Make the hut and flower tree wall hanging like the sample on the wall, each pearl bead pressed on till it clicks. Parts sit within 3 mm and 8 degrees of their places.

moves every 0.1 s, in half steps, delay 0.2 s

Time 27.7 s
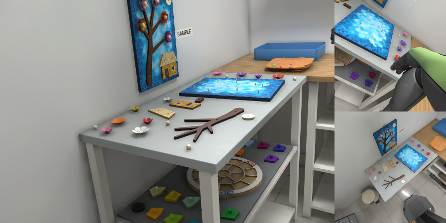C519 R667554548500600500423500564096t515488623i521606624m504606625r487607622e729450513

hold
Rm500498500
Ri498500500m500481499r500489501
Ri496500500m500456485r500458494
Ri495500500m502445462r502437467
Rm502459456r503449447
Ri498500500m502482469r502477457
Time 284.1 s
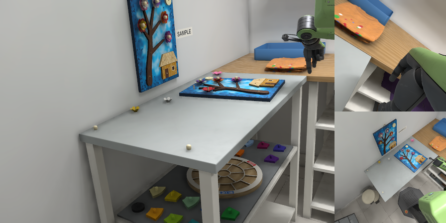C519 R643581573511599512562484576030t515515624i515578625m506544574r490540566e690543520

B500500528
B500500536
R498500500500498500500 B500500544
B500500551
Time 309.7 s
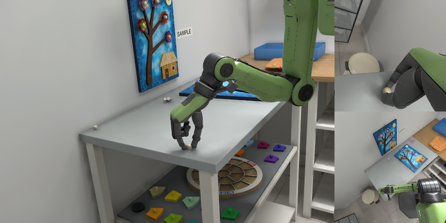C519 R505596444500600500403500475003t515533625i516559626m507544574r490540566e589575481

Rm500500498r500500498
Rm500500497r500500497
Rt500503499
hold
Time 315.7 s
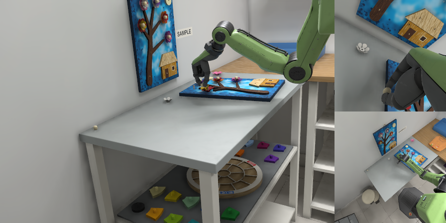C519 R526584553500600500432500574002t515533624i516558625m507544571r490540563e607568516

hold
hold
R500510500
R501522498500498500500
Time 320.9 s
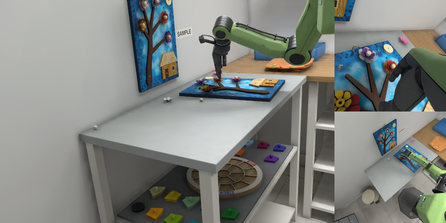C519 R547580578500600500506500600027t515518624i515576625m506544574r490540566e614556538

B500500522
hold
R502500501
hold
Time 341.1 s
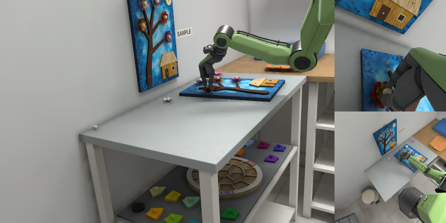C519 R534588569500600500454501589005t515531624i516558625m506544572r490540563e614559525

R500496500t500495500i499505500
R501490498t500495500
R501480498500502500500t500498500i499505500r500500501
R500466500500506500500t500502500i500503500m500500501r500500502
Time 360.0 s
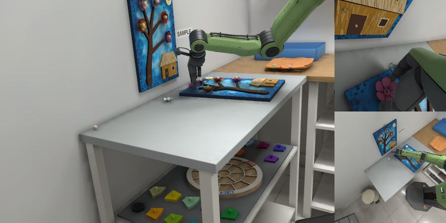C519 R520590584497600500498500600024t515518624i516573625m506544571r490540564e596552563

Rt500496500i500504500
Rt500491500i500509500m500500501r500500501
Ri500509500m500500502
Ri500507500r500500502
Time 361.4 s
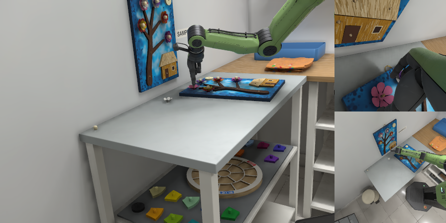C519 R520585585497600500505500600041t515508624i515585625m506544574r490540566e594550564

R483506545t500505500i500495500
R492504522t500502500i500498500
Rm500500499r500500499
Ri500498500m499500500r500501500
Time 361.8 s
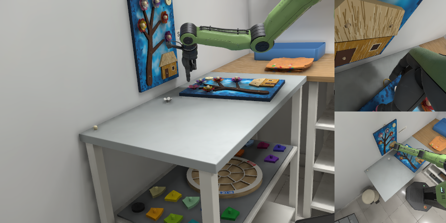C519 R516584594500600500508500600032t515514624i515579625m506544574r490540566e588546565

Rt500501500m500500499r500500499
Rt500502500m500500501r500500501 B500500506
Rt500501500i500501500 B500500521
R500500497 B500500540
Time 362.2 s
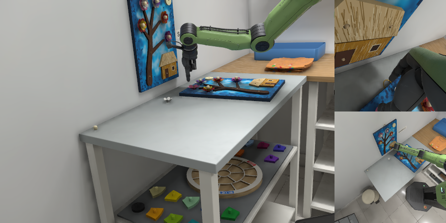C519 R516584595500600500508500600030t515515624i515577625m506544574r490541565e588546565

B500500554
R499500496 B500500560
B500500559
B500500549
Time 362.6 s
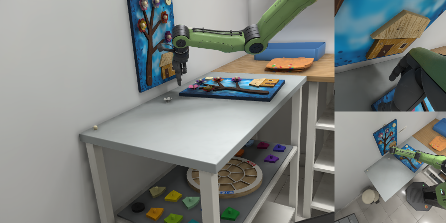C519 R505584580499600500498500600030t515515624i515578625m506544575r490540566e580546558

B500500532
B500500513
R500500504
hold
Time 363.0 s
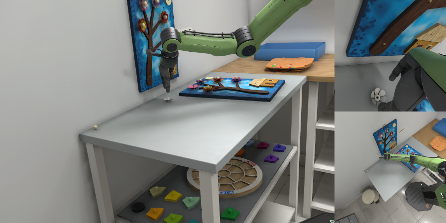C519 R491584557500600500483500598030t515515624i515578625m506544575r490540566e569546547

R500500500
hold
hold
hold
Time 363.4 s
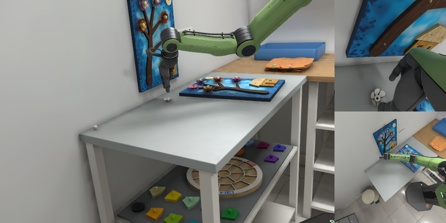C519 R491584558500600500483500599030t515515624i515578625m506544575r490540566e568546547

R503526501500492500500
R503548501502484499500
R503550501502484499500
R500536500500490500500
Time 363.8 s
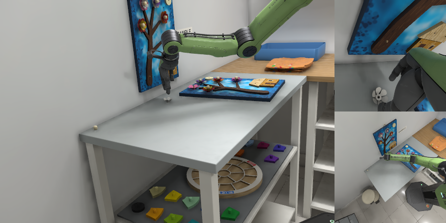C519 R491588558500600501479499598030t515515624i515578625m506544575r490540566e569546547

R500524500
R500516500500498500500
hold
R501502497
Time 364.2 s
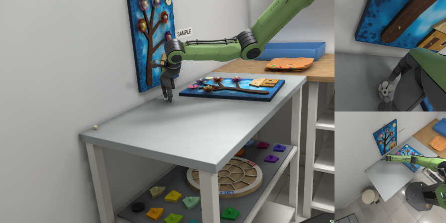C519 R492595558500600500473500596030t515515624i515578625m506544575r490540566e572549547

R499500498500500500500t500504500i500496500
Ri500495500
Rt500504500
Rt500503500i500496500
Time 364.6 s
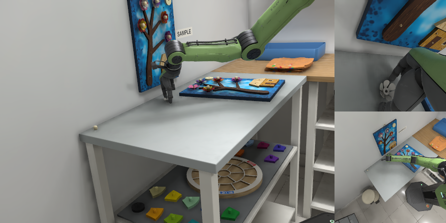C519 R492595558500600500472500596029t515516624i515578625m506544575r490540566e572549547

Rt499503500i499496500
Ri499496500
Rt500503500i500496500
Rt500503500i500495500
Rt500503500i500495500
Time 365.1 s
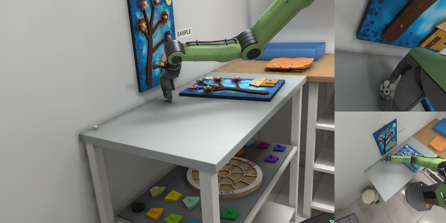C519 R491595558500600500472500596021t515521624i515571625m506544575r490540566e572549547

Rt500501500i500498499m500500499
Rm500500498r500500498
hold
Rt500502500i500499500m500500498r500500498
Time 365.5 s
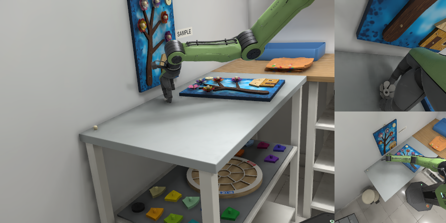C519 R491595558500600500472500596018t515522624i515568626m506544574r490540566e572549547

hold
Rr500500499
R502498499i500498500
R502488499500504500500
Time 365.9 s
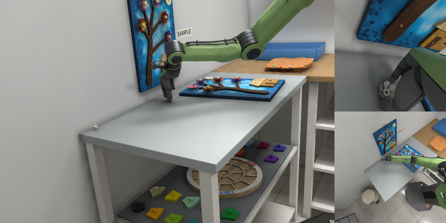C519 R491595558500600500472500596018t515522624i515568625m506544572r490540564e572549547

R500476496500506500500
R497460479500500500500t500502500i500498500
R496450460497492499500
R496460449497480499500t500503500
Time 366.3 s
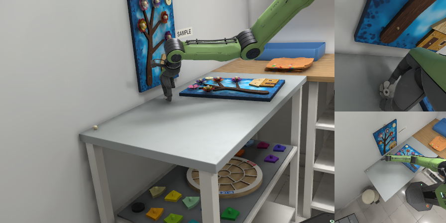C519 R492593558500600500475500597018t515523624i515568625m506544572r490540563e572548547

R498480444499470498500i500497499
R500492445499466498500
R500494445500466500500
R500494445500466500500
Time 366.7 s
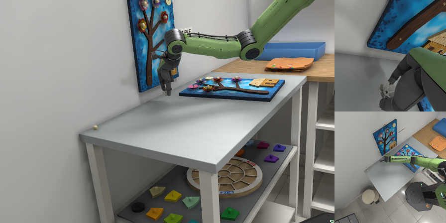C519 R491585548501600499462501593017t515523625i515568626m506544572r490540563e571549545

R502494444500464500500
R504492443501464502500
R506492448501468502500
R504494467501480502500
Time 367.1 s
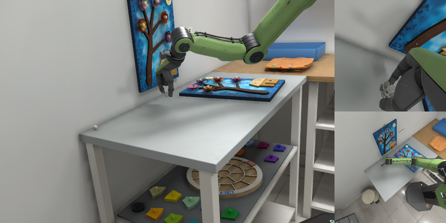C519 R491584538501600500443501582017t515523625i515567625m506544572r490540563e574552543

hold
hold
R499500498
hold
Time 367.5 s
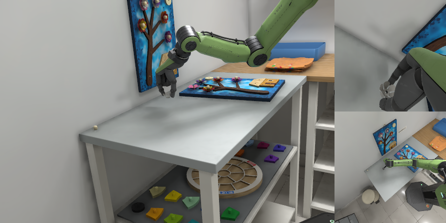C519 R492582530500600501428499569017t515523625i515567625m506544572r490540563e576554542

hold
B500500496
B500500485
B500500468
R502500504 B500500451
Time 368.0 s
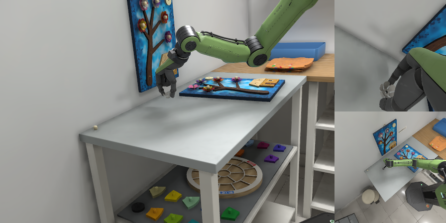C519 R492582530500600500428500570017t515523625i515567625m506544572r490540563e576554542

B500500439
B500500432
B500500430
B500500432
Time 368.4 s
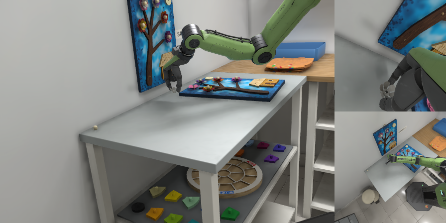C519 R500583550500600501438500578017t515523625i515567625m506544572r490540563e585554551

B500500439
B500500449
B500500463
B500500479
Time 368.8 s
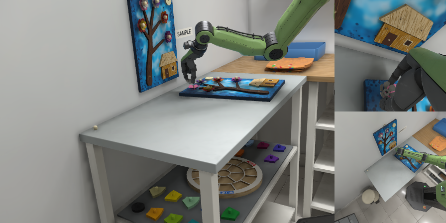C519 R518583579500600500455500589017t515524625i515567625m506544572r490540563e601554563

R499500499
R497500497
hold
hold
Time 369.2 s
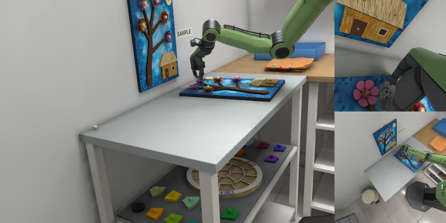C519 R526583588500600500461500592016t515524625i515567625m506544572r490540563e608554566

hold
R481508486497490500500
R462516474497480500500
R469518478497484500500
